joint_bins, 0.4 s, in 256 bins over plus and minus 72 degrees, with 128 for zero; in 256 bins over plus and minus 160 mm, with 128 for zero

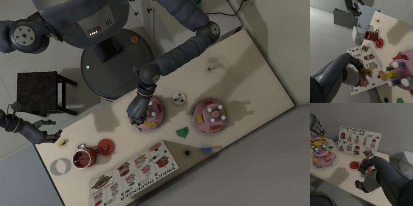R joints 70 119 -94 128 127 -27 -12, 330 -380 202, 3 52 -85, 100 0 4, 30, tips 15 24 124, 24 69 125, 7 69 125, -10 40 66, -21 39 59. L joints 64 25 -69 118 43 -66 -13, 496 -49 236, 60 0 -80, -3 100 -3, 4, tips 16 -39 122, 23 -59 125, 8 -58 124, -10 -42 56, -22 -42 51. Torso joints 634. Camera 571 -38 1201, -11 7 -99, 53 85 0

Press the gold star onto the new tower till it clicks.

128 128 128 128 128 128 128 80 128 128 128 128 128 128 128 128 128 128 128 128 128 128 128 127 138 135 131 119 115 145 0 128 128 128 128 128 128 128 128 128 128 128 128 128 128 128 128
